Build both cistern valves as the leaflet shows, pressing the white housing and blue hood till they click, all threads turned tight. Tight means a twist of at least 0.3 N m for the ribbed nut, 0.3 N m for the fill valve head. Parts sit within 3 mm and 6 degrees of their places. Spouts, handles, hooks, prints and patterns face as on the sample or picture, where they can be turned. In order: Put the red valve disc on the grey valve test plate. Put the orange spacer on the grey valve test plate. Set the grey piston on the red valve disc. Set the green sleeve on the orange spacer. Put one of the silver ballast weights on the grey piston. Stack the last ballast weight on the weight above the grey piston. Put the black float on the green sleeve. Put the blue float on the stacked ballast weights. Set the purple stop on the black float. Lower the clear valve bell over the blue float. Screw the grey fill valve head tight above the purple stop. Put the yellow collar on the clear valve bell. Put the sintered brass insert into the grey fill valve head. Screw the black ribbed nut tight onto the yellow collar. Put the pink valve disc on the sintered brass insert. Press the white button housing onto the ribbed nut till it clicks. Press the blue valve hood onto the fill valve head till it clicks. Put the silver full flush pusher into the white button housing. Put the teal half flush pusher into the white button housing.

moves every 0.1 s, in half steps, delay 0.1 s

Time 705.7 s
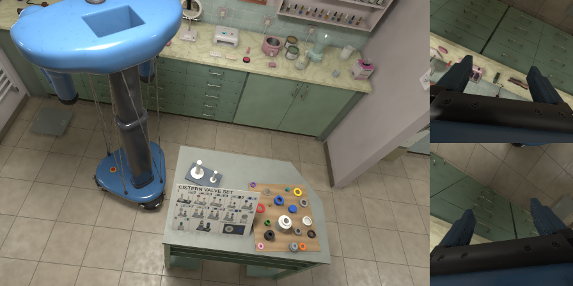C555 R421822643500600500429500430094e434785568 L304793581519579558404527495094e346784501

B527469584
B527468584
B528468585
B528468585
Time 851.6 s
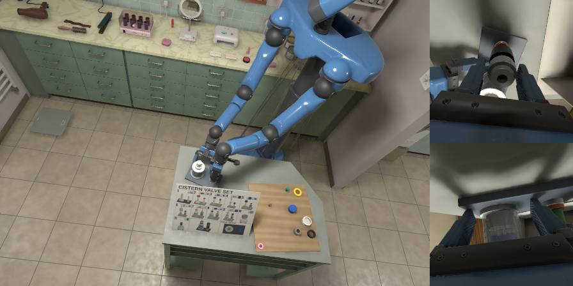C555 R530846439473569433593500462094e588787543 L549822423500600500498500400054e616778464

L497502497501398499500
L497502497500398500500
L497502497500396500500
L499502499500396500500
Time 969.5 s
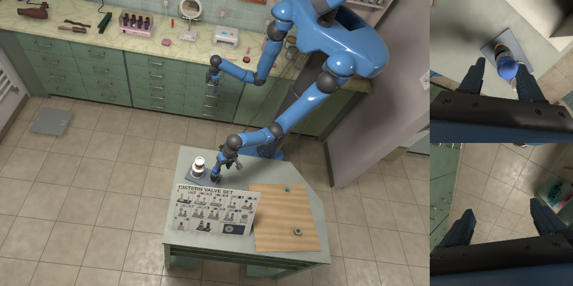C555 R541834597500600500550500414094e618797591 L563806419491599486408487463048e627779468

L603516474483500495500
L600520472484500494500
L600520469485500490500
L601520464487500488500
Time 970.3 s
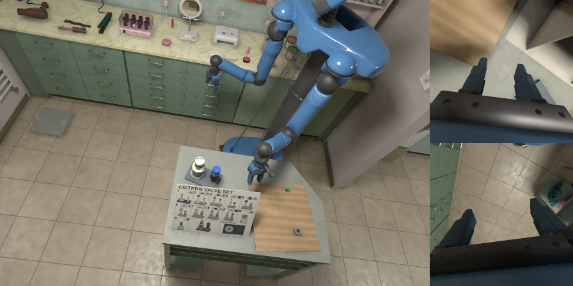C555 R541834597500600500550500414094e618797591 L607815403505595468406493465048e652792476

L591518449491500489500
L590518447491502489500
L587518444490502491500
L586518440488500492500
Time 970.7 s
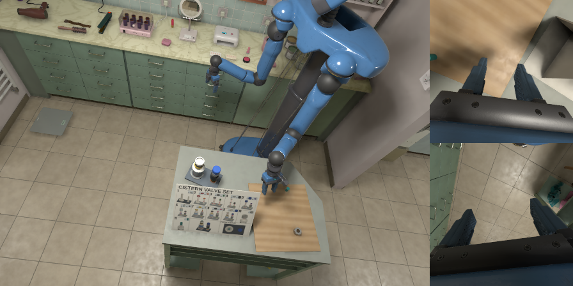C555 R541834597500600500550500414094e618797591 L627819391511591461406497467048e659793478

L583518437488500492500
L578518433488502492500
L577518429488502495500
L574518426488500495500
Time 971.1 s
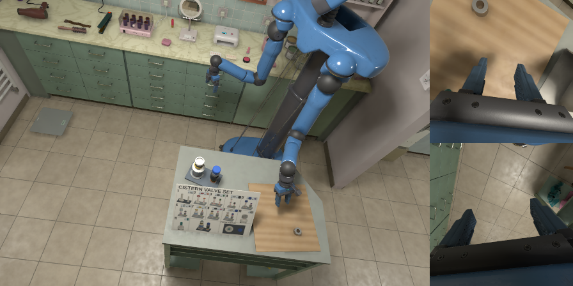C555 R541834597500600500550500414094e618797591 L645823376515587454405499468048e663793476

L571518424487500494500
L569518422486502495500
L566520422486502495500
L558526429488502495500
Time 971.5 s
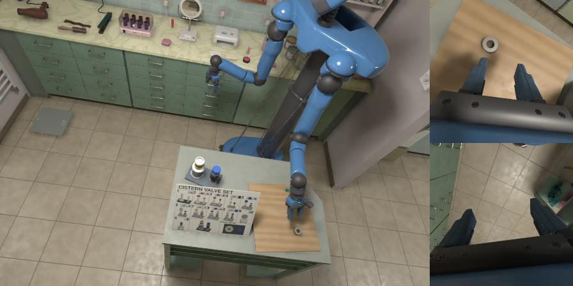C555 R541834597500600500550500414094e618797591 L660828359518582445405500469048e666792470

L549532439490502496500
L534534458491500498500
L518532476494500498500
L506520490
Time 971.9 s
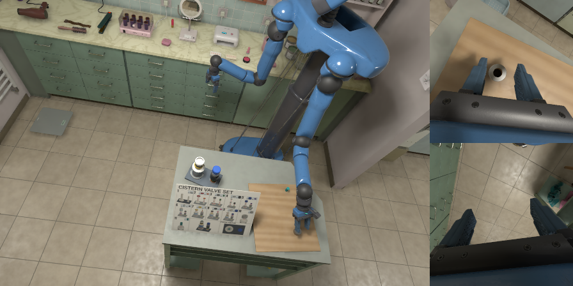C555 R541834596500600500550500414094e618797591 L667835351519579442405500469048e668790465

L500510497
hold
hold
hold
L500508500
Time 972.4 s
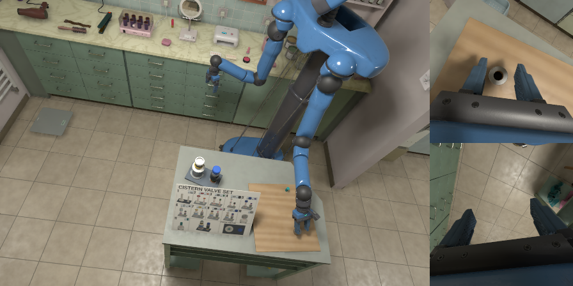C555 R541834597500600500550500414094e618797591 L667836351519579441405500469048e668790465

L500518500
L499528501
L499536501
L499532501
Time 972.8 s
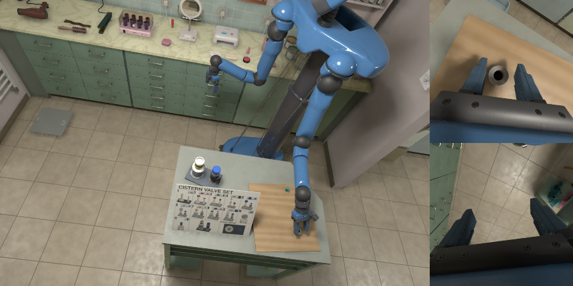C555 R541834597500600500550500414094e618797591 L667840351519579441405500469048e667790465

L500520500
L500508500
L500502500
hold
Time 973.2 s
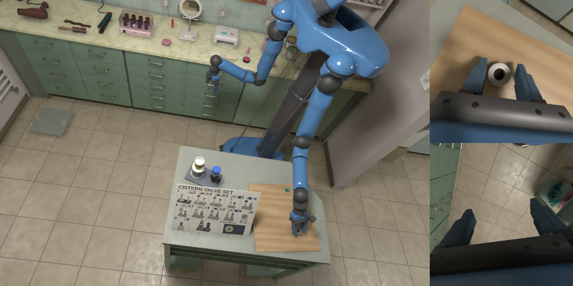C555 R541834596500600500550500414094e618797591 L667844351519579441405500469048e667790464

L500500500501500501460
L500500500501500501460
L500500500500500500460
hold
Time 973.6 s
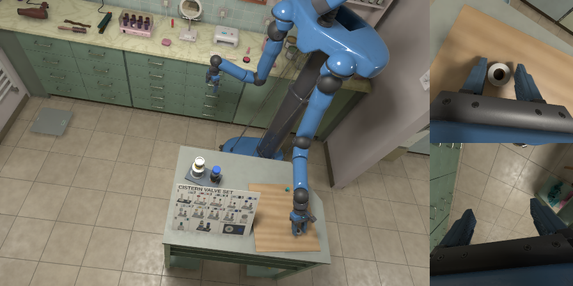C555 R541834597500600500550500414094e618797591 L667845351519579442405500469038e667790464

L501498501500500500462
hold
L499492501
L499480501
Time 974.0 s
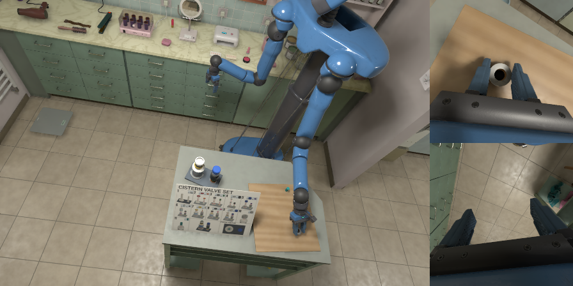C555 R541834596500600500550500414094e618797591 L667844351519579442405500469037e668790464

L485464511
L465448528500502500500
L444446544500504500500
L428454557500504500500
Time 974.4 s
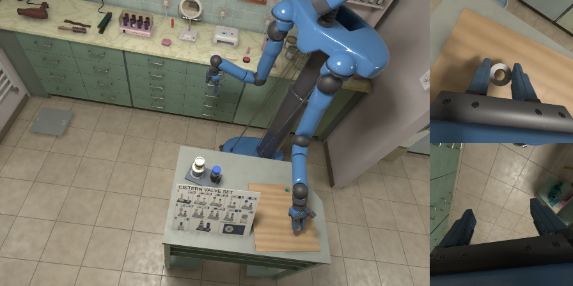C555 R541834596500600500550500414094e618797591 L659834357518579441404500471037e666792470

L419462561500504500500
L416468564500504500500
L416470564500506500500
L413470562501506501500
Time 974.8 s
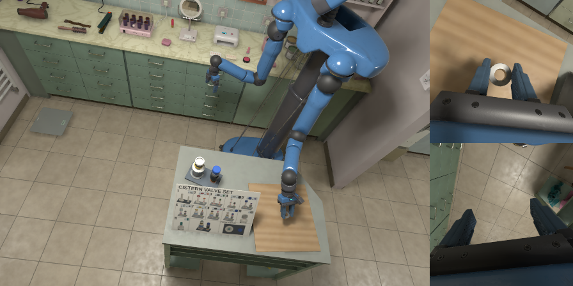C555 R541834597500600500550500413094e618797591 L641826371516579440403500474037e664794478

L413470559501504501500
L413470559500504500500
L411470560500506500500
L410470559501506501500
